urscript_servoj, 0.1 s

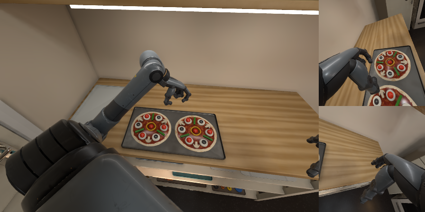R joints 36 85 -20 125 -113 80 -125, 488 -224 1094, 0 0 -100, 99 -12 0, 96, tips 17 -13 122, 29 106 123, 6 107 125, -18 107 121. L joints 8 38 4 134 60 -96 13, 469 227 1041, -13 -16 -98, -88 47 4, 29, tips 18 -15 108, 27 -77 109, 6 -44 75, -13 -41 66. Torso joints 698. Base. Head 38 48. Camera 112 49 1451, 53 41 -74, 62 -79 0
servoj([0.6234, 1.4771, -0.3545, 2.1791, -1.9765, 1.4011, -2.1848]) # right
rq_move(0) # right
set_thumb([0.017, -0.013, 0.122]) # right
set_index([0.029, 0.106, 0.123]) # right
set_middle([0.006, 0.107, 0.125]) # right
set_ring([-0.018, 0.107, 0.121]) # right
servoj([0.1377, 0.6688, 0.0755, 2.3440, 1.0521, -1.6800, 0.2259]) # left
rq_move(178) # left
set_thumb([0.018, -0.015, 0.108]) # left
set_index([0.027, -0.077, 0.109]) # left
set_middle([0.006, -0.044, 0.075]) # left
set_ring([-0.013, -0.041, 0.066]) # left
set_torso([0.698])
set_base([0.000, 0.000, 0.0000])
set_head([0.6631, 0.8360])

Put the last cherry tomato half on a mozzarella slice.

halt
